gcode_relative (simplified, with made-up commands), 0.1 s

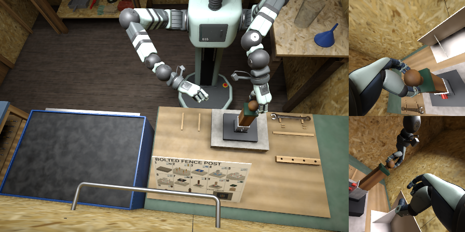R 562 -41 357, 31 53 -79, 39 69 61, 20, tips 14 17 90, 14 62 92, 5 36 62, -8 34 56. L 577 178 364, 0 -1 -100, -89 -46 0, 47, tips 13 -9 105, 20 -69 105, 5 -69 105, -8 -34 55. Base. Camera 960 -54 1136, -38 -12 -92, -9 99 -9

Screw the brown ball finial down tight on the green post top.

T1 G91 G1 X0.0 Y0.0 Z0.0 A0.0 B0.0 C0.0 S19.7
T2 G91 G1 X-0.5 Y0.6 Z0.4 A0.3 B0.1 C9.8 S41.0
T2 M100 (index) 0.0 2.0 0.0
T2 M100 (middle) 0.0 2.0 0.0
